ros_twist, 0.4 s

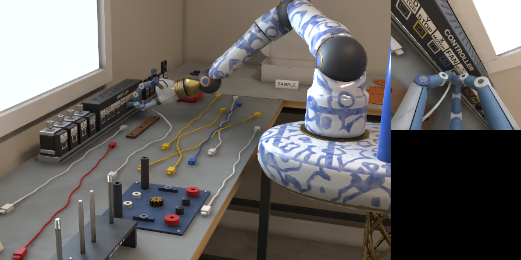R 681 -293 59, 94 1 -33, 15 -90 41, 4, tips 0 -15 145, 0 -1 139, -12 8 145. Base. Camera 22 1336 527, 26 -92 -31, -96 -28 2

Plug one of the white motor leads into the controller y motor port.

twist: {linear: {x: 0.002, y: 0.000, z: -0.009}, angular: {x: -0.02, y: 0.01, z: 0.00}}
gripper: {position: 0.000}
thumb: {thumb_x: 0.000, thumb_y: 0.000, thumb_z: 0.000}
index: {index_x: 0.003, index_y: 0.000, index_z: 0.003}
middle: {middle_x: 0.000, middle_y: 0.000, middle_z: 0.000}
cmd_vel: {linear: {x: 0.000, y: 0.000}, angular: {z: 0.000}}
